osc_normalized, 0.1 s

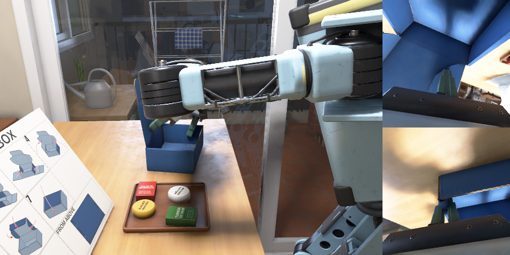R 507 -113 48, 35 8 -93, -22 98 0, 9. L 554 64 131, 72 3 -69, -23 95 -20, 0. Base. Camera 87 892 496, 36 -86 -37, -93 -38 -1

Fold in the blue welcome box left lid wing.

[0.000, 0.000, 0.000, 0.000, 0.000, 0.000, 1.00, -0.083, 0.006, 0.019, 0.009, 0.039, -0.007, 0.27, 0.000, 0.000, 0.000]
